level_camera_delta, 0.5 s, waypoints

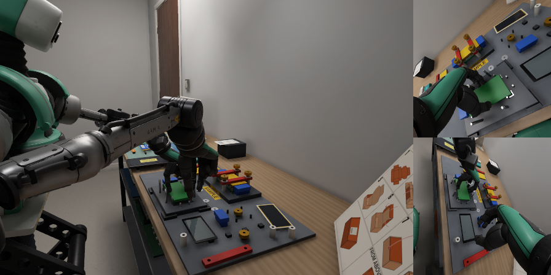R -30 250 536, 1 100 1, 27 -1 96, 25, tips 15 27 124, 24 67 126, 6 67 125, -10 40 66, -22 39 60. L -90 348 752, -7 100 -6, -91 -9 -40, 45, tips 15 -17 124, 24 -77 125, 6 -77 124, -10 -43 56, -22 -42 51. Base. Camera 400, 0 23 97, 100 -1 0

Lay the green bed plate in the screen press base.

R500500500500500500501t500500500i500500500m500500500r500500499l500500500 L500510500500500499501t500501500i500499500m500499500r500500500l501500500 B500500500
